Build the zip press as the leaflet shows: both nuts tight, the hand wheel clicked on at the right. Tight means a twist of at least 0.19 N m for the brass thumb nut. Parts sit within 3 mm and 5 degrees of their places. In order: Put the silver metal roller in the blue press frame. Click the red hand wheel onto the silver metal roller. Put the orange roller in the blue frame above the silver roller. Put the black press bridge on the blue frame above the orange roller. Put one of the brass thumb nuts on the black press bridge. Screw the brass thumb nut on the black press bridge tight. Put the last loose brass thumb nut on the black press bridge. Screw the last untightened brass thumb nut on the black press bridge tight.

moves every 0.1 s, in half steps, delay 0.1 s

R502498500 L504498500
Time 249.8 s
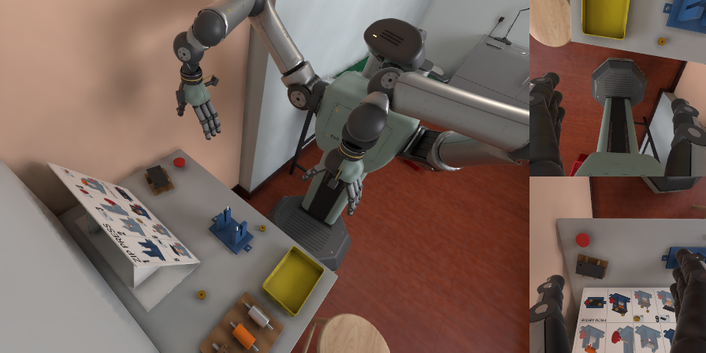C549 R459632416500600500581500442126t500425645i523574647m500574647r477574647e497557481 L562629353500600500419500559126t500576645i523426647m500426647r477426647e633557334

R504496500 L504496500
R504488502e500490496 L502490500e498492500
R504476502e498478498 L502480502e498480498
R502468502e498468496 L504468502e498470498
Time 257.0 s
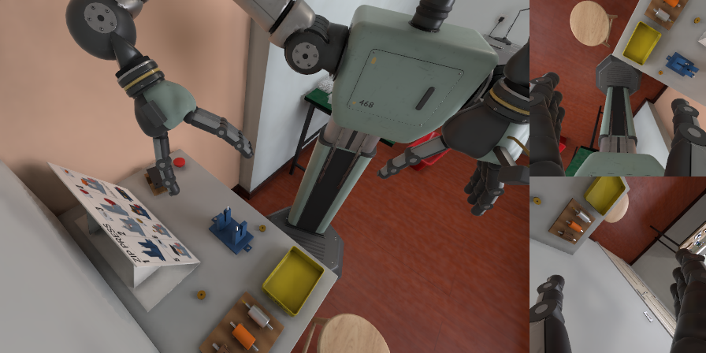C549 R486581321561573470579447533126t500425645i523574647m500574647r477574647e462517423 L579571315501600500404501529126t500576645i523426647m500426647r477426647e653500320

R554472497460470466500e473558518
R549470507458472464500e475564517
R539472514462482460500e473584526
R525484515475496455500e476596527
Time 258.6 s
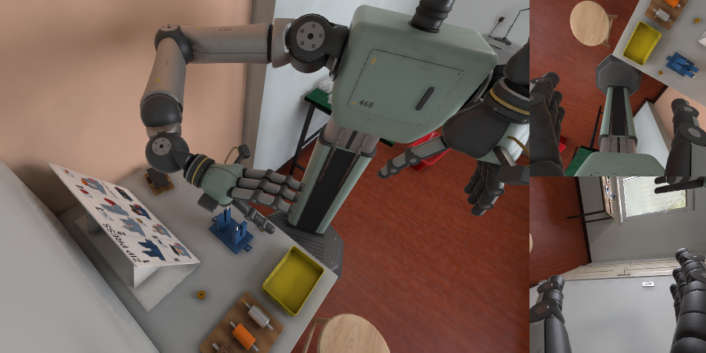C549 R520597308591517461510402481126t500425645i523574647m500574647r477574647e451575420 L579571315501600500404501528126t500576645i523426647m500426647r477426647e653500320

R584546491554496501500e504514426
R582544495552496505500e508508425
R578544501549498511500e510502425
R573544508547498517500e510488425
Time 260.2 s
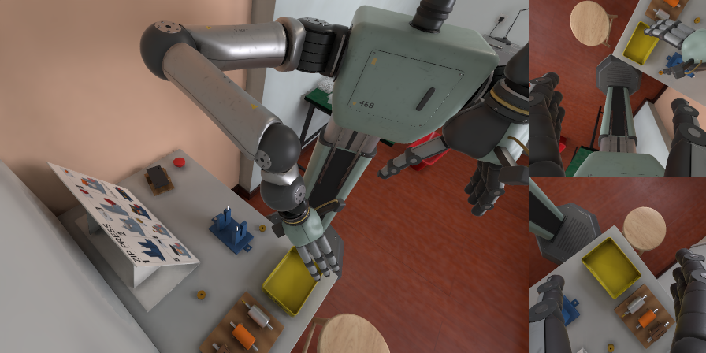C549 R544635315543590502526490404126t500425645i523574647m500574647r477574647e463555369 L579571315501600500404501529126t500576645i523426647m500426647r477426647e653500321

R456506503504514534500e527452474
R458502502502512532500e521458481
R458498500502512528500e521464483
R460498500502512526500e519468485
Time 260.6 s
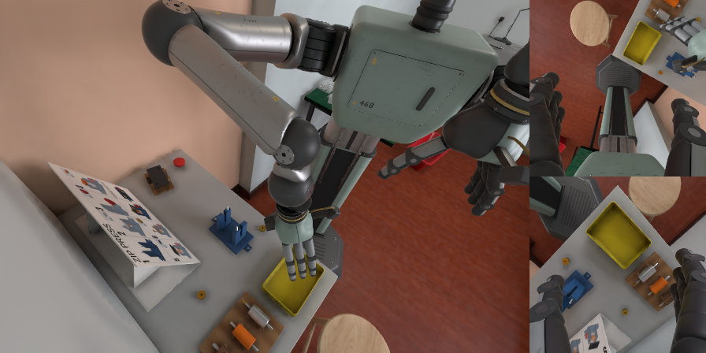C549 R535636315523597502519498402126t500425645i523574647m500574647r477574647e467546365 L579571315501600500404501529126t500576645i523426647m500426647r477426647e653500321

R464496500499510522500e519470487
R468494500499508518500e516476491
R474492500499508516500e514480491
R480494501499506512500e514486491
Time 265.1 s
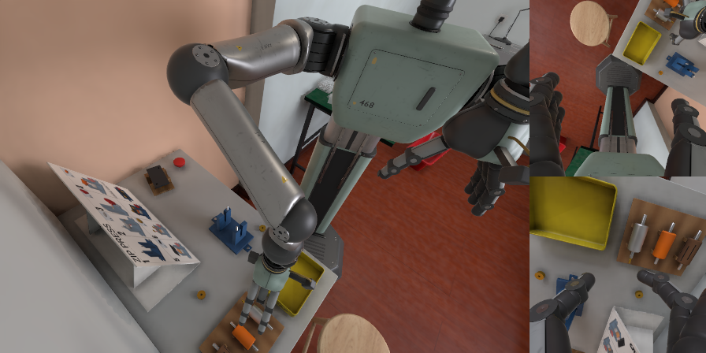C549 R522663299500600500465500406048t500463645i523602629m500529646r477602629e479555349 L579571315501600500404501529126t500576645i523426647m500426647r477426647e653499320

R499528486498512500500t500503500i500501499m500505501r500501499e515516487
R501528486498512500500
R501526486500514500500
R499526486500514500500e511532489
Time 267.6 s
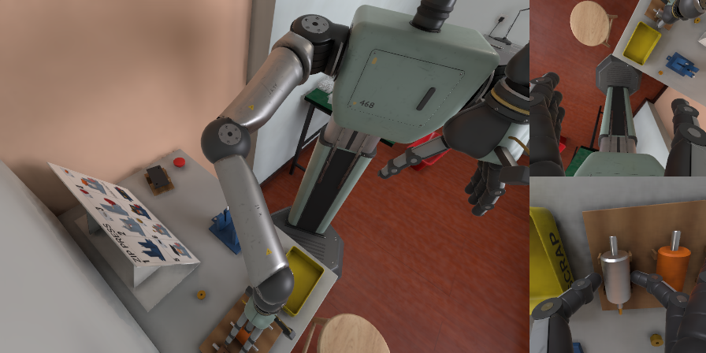C549 R521697288499600500437500422032t500472644i523598633m500522645r477598633e491586344 L579571315501600500404500529126t500576645i523426647m500426647r477426647e653499320

Rm500503501
Ri500503498r500503498
Ri500505495r500503498
R502498502t500504500m500497500r500505495
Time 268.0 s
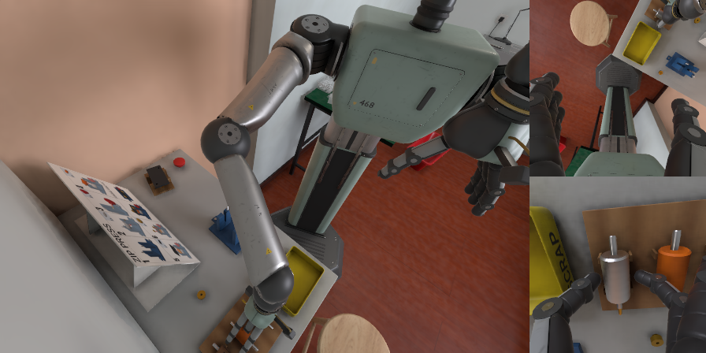C549 R521697288499600500437499422040t500471645i523597634m500528647r477597634e491586344 L579571315501600500404500529126t500576645i523426647m500426647r477426647e653499320

R502500502t500506500i500503497m500495500
Rm500495500e504514502
R502500502t500506500m500495500
R502500502500500498500t500501500m500495500
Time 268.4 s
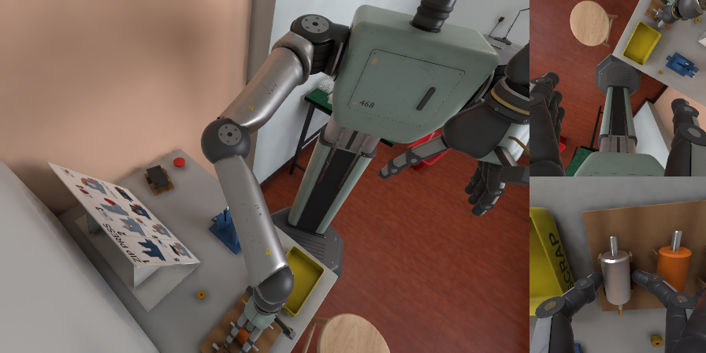C549 R521697288499600500437499422032t500475645i523602629m500524647r477598633e491587345 L579571315501600500404500529126t500576645i523426647m500426647r477426647e653499320

Rt500506498i500499502m500491497r500504497
R502496502500498500500t500514495i500495504m500480492r500501499
R502492502t500520492i500494505m500473488r500497502
R500478504500500500500t500518493i500491507m500476490r500493505
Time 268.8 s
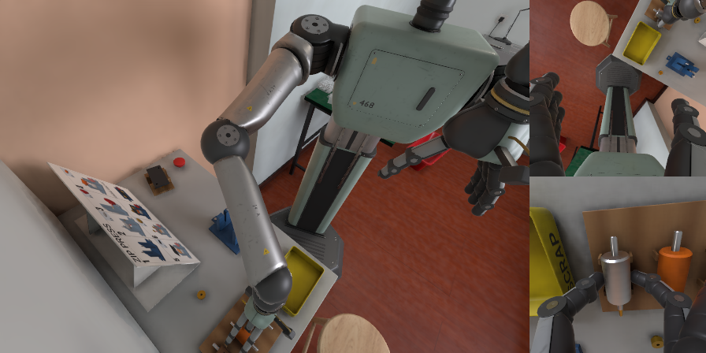C549 R521697288500600500438500422027t500476645i523602630m500521646r477600632e491587345 L579571315501600500404500529126t500576645i523426647m500426647r477426647e653499320

R498460508t500518493i500494504m500475490r500494505
R493442522i500497502r500493505
R486428543t500517494m500476490r500493504
R478424565i500501499r500494504
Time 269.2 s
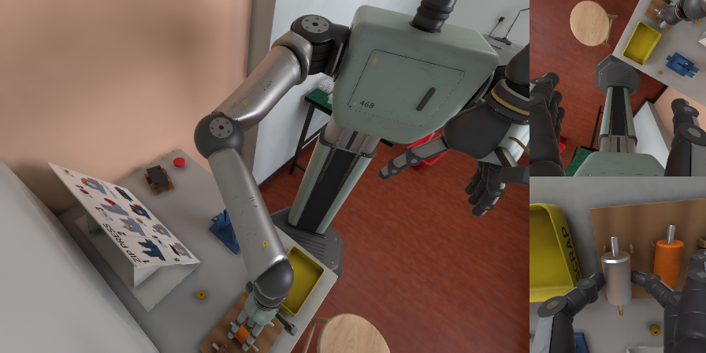C549 R521690290500600500438500422026t500477644i523588641m500521646r477593637e486583347 L579571315501600500404500529126t500576645i523426647m500426647r477426647e653499321

R469424586502502500500r500493504e427456556
R462432598502502498500r500493504e426456568
R458440605r500495503e427464582
R456448609502500498500r500496502e433472590
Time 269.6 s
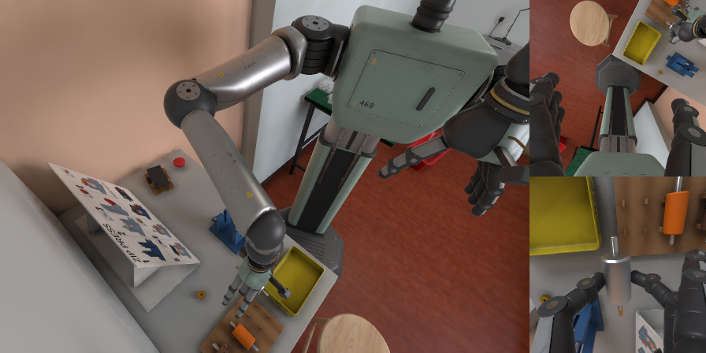C549 R514674307500600499437500422026t500477645i523584643m500521646r477584642e470574360 L579571315501600500404500529126t500576645i523426647m500426647r477426647e653499320

R454456611502500496500e438476602
R455464613e444480611
R457474615e456486611
R464490610500502502500r500498500e470494602
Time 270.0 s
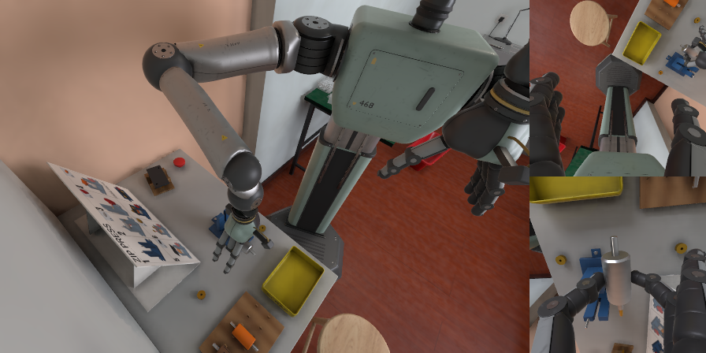C549 R503665331502600499437501422026t500477644i523584643m500521646r477580644e456569383 L579571315501600500404500529126t500576645i523426647m500426647r477426647e653499320

R474508600500504502500e481500589
R483524577502504502500e490504563
R489532549
R495526524502502502500
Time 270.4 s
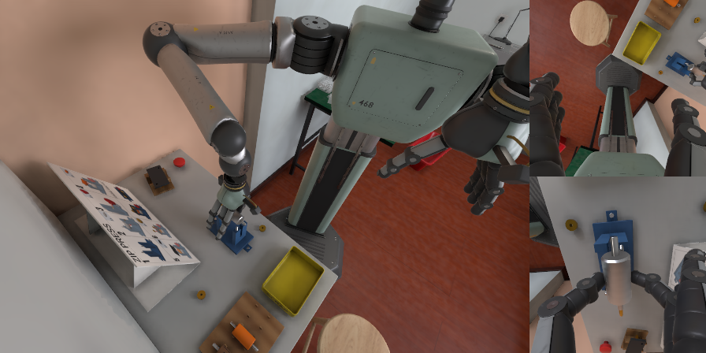C549 R496666352501600499435500424026t500477644i523584643m500521646r477578645e450568403 L579571315501600500404501529126t500576645i523426647m500426647r477426647e653500321

hold
R502500502
hold
hold
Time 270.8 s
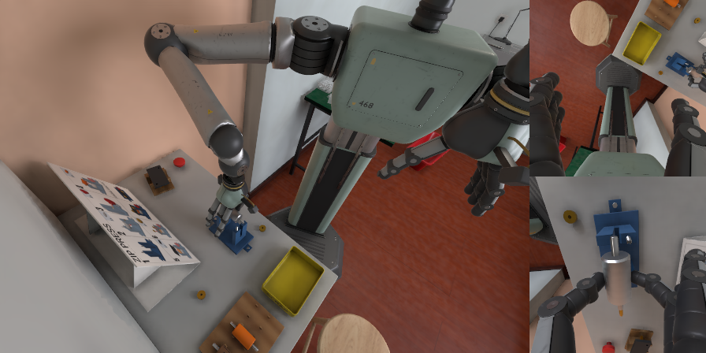C549 R495670355500600500435500424026t500477644i523584643m500521646r477578644e450569405 L579571315501600500404501528126t500576645i523426647m500426647r477426647e653500321

R502502502
R502508500500498500500
R502514500
R502516500500498502500
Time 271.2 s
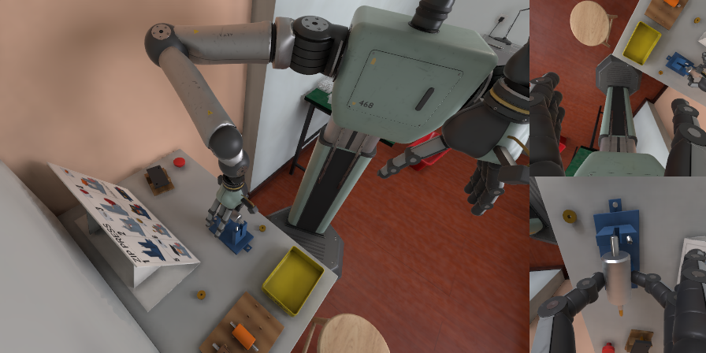C549 R495671355500600500435500424026t500477644i523584643m500521646r477578644e450570405 L579571315501600500404501529126t500576645i523426647m500426647r477426647e653500321

R502516502
R502516502
R502514502
R502510502
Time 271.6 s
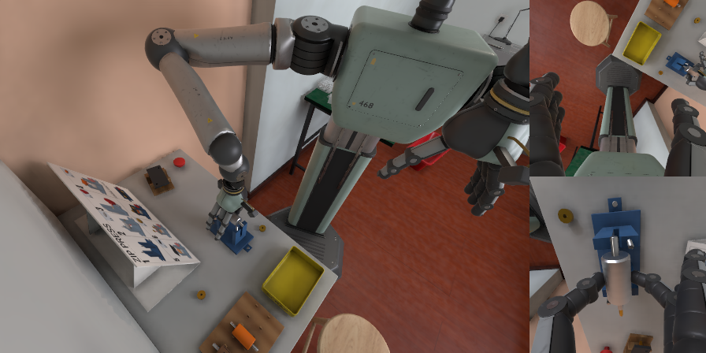C549 R495675355500600501436500423026t500477644i523584643m500521646r477578644e451571403 L579571315501600500404501529126t500576645i523426647m500426647r477426647e653500321

R502504502
hold
hold
R502498500
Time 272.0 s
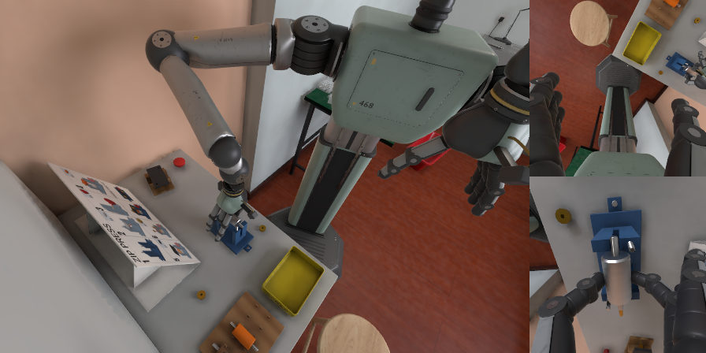C549 R495677355500600501436500423026t500477645i523584643m500521646r477578644e451572403 L579571315501600500404500529126t500576645i523426647m500426647r477426647e653500321

hold
R502504500
R502512502
R502524502
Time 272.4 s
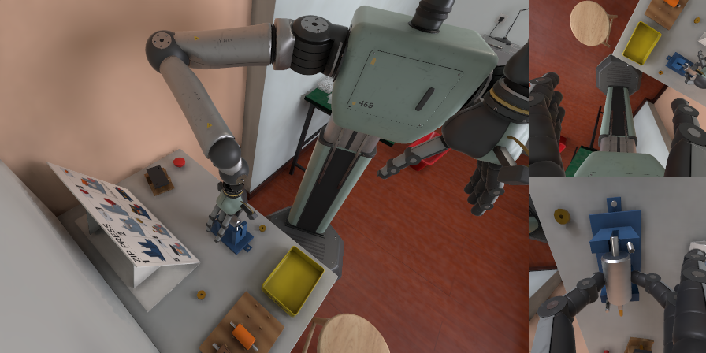C549 R495678354500600500436500423026t500477644i523584643m500521646r477578644e451572403 L579571315501600500404501529126t500576645i523426647m500426647r477426647e653500321

R502530502
R502536502
R502540500
R502538502
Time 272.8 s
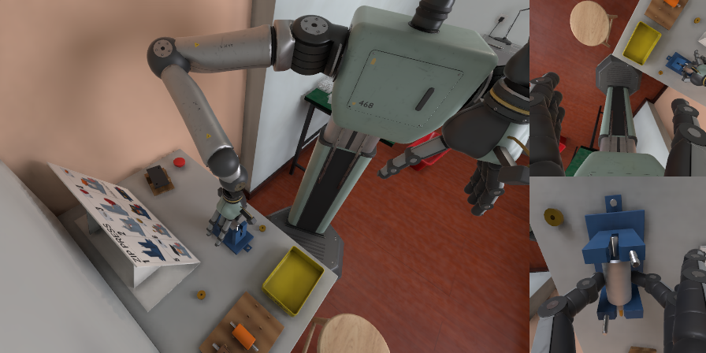C549 R495686355500600501436500423026t500477644i523584643m500521646r477578644e451575401 L579571315501600500404501529126t500576645i523426647m500426647r477426647e653500321

R502530502
R502520502
R502514502
hold
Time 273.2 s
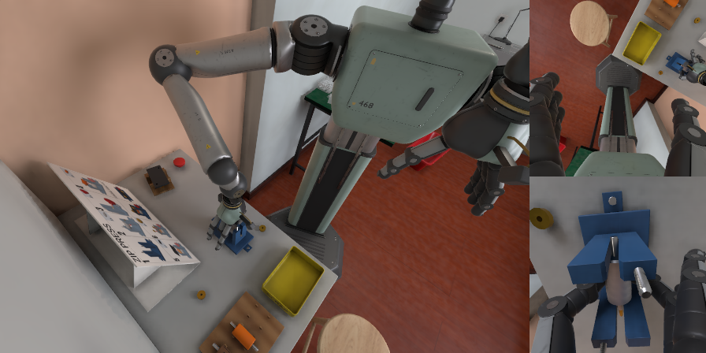C549 R495693355500600501436500423026t500477644i523584643m500521646r477578644e452579399 L579571315501600500404501529126t500576645i523426647m500426647r477426647e653500321

hold
hold
R502500500t500513496i500504498m500481494r500499501
R502500500500502500500t500504499i500501499m500493498r500500501
Rt500499500i500499500m500501500r500500499
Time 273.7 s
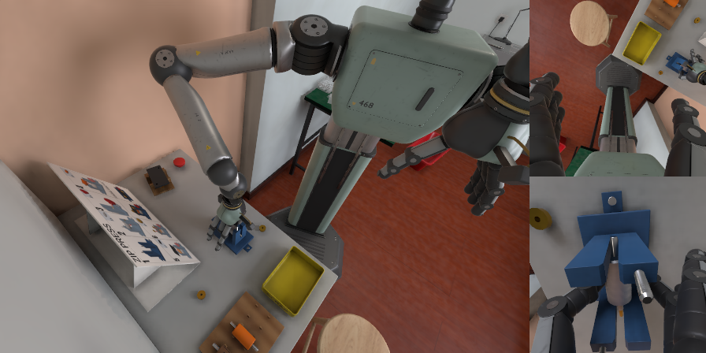C549 R495693355500600501436500423026t500477645i523584643m500521646r477578644e452579399 L579571315501600500404501529126t500576645i523426647m500426647r477426647e653500321

R502500502500500500500i500499501r500500499
R502498502500498500500t500499500i500497502
R502492502m500501500r500501500
R502472502t500497500i500503498m500503500r500505498e498484500
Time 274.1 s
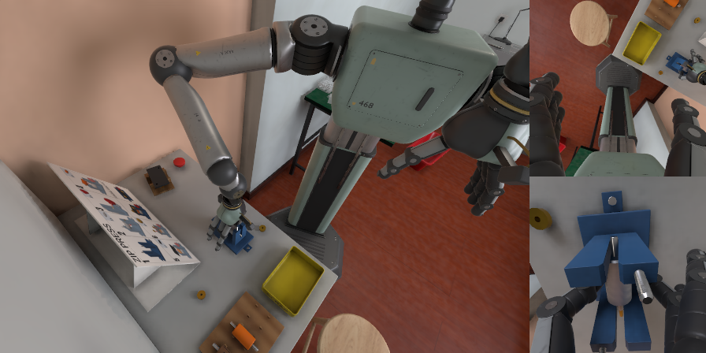C549 R495693355500600501436500423030t500475645i523583644m500523646r477578644e452579399 L579571315501600500404501529126t500576645i523426647m500426647r477426647e653500321

R502452502t500492500i500510494m500507500r500509496
R504430502t500490500m500510500r500513493
R504414506500498500500t500488500i500510493m500511500r500513492
R507414522504490498500i500508494r500512492
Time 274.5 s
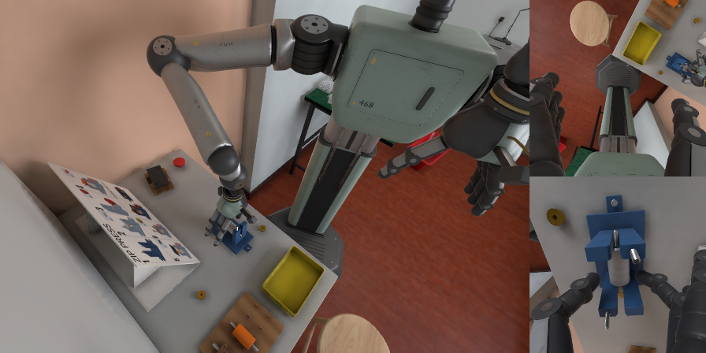C549 R495681355500600500436500423044t500468645i523591639m500531646r477589639e451574402 L579571315501600500404501529126t500576645i523426647m500426647r477426647e653500320

R513424543508480496500i500508494r500510493
R516444573512468493500i500508494r500507495
R516460599516456491500r500505496
R505474618517448487500
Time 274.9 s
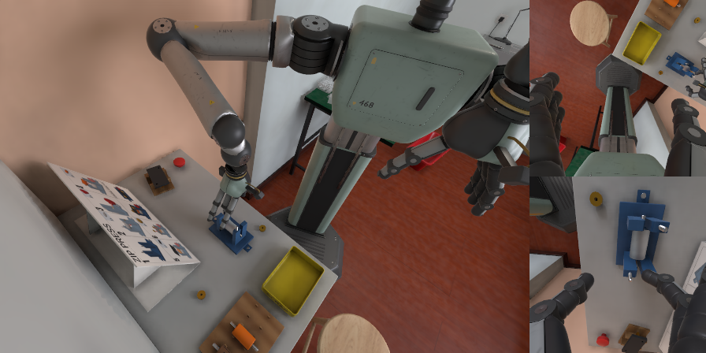C549 R498666367503600506452507413057t500462645i523600632m500536646r477600631e450569411 L579571315501600500404500529126t500576645i523426647m500426647r477426647e653500320

R491484623517448483500i500502498
R477494622515448481500r500501499
R463502616515448479500
R449508613515448479500e525482593
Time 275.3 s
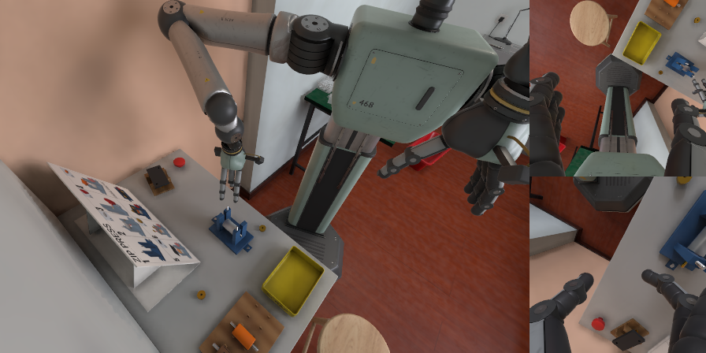C549 R494664393510597521491522403057t500461645i523602629m500536646r477602630e451565432 L579571315501600500404500529126t500576645i523426647m500426647r477426647e653500320

R438514606513448477500e524480575
R426520599511448475500e519472551
R415524589510450473500e509476519
R406528578508450471500
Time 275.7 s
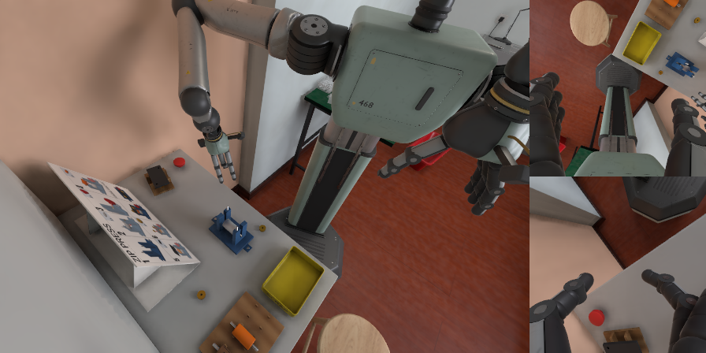C549 R479667416517592535532528410057t500461645i523602629m500536646r477602629e456560449 L579571315501600500404500528126t500576645i523426647m500426647r477426647e653500321

R400534568508450469500
R395538552508450469500
R390542537506452468500
R393542514506456468500
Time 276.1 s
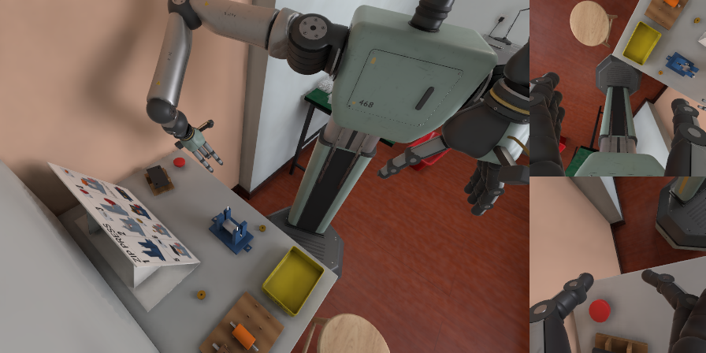C549 R456675430523584548568521430057t500461645i523602629m500536646r477602629e455560445 L579571315501600500404500528126t500576645i523426647m500426647r477426647e653500320

R400542498504460468500
R411538485504464472500e487564383
R425532478505468476500
R450518475501478486500
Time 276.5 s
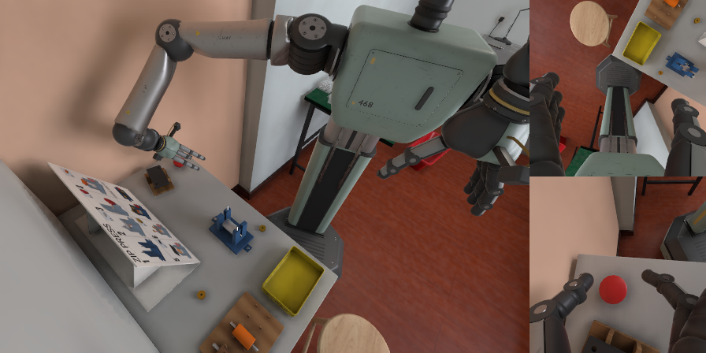C549 R435684429529576558588504452057t500461645i523602629m500536646r477602629e451573424 L579571315501600500404501529126t500576645i523426647m500426647r477426647e653500320

R483508489
hold
hold
R502498500500500500500
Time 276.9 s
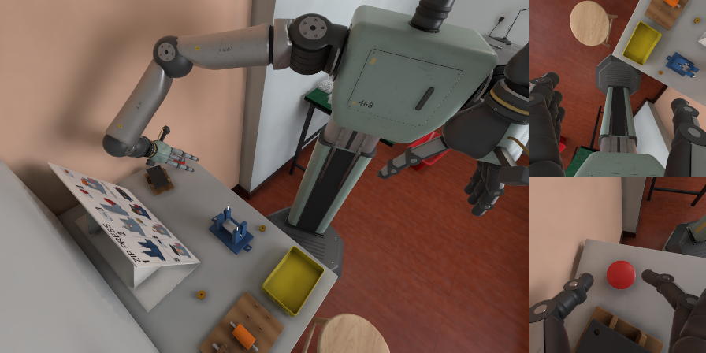C549 R431686427528574561591500458057t500461645i523602629m500536646r477602629e451579413 L579571315501600500404500529126t500576645i523426647m500426647r477426647e654500320

hold
R504502500
R508512506
R511524511
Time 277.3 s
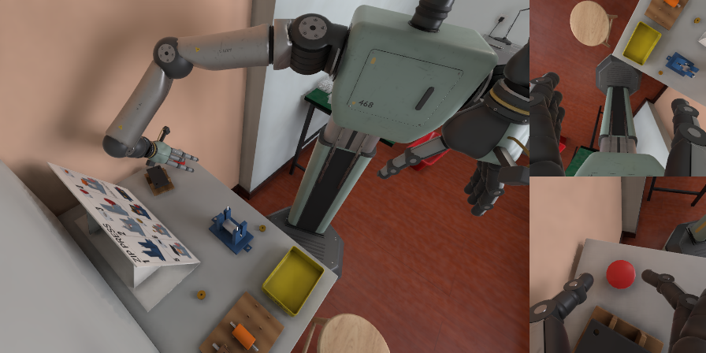C549 R431687427528574561591500458057t500461645i523602629m500536646r477602629e451579412 L579571315501600500404501528126t500576645i523426647m500426647r477426647e653500320

R513532513
R511534509
R506530506
R504526504
